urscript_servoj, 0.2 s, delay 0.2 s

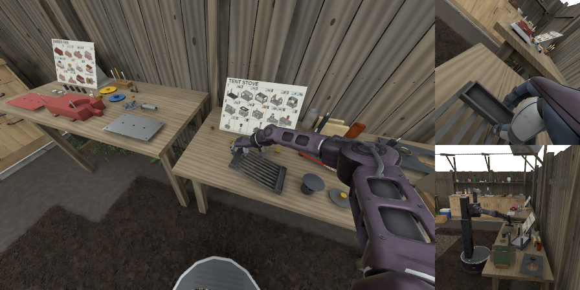R joints 84 27 -111 68 134 -32 -57, 584 -26 788, 5 12 -99, 33 94 13, 24, tips 13 20 104, 19 56 105, 6 56 105, -8 35 47, -18 35 43. Torso joints 584. Base. Head 8 46. Camera 133 9 1306, 69 9 -72, 13 -99 0
servoj([1.4700, 0.4678, -1.9332, 1.1842, 2.3316, -0.5668, -0.9995])
rq_move(178)
set_thumb([0.013, 0.020, 0.104])
set_index([0.019, 0.056, 0.105])
set_middle([0.006, 0.056, 0.105])
set_ring([-0.008, 0.035, 0.047])
set_little([-0.018, 0.035, 0.043])
set_torso([0.584])
set_base([0.000, 0.000, 0.0000])
set_head([0.1318, 0.7970])

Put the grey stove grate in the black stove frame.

servoj([1.3534, 0.6848, -1.6349, 1.3463, 2.4641, -0.5771, -1.2183])
rq_move(225)
set_thumb([0.016, 0.052, 0.091])
set_index([0.017, 0.038, 0.099])
set_middle([0.004, 0.040, 0.098])
set_torso([0.586])
set_base([0.000, 0.000, 0.0003])
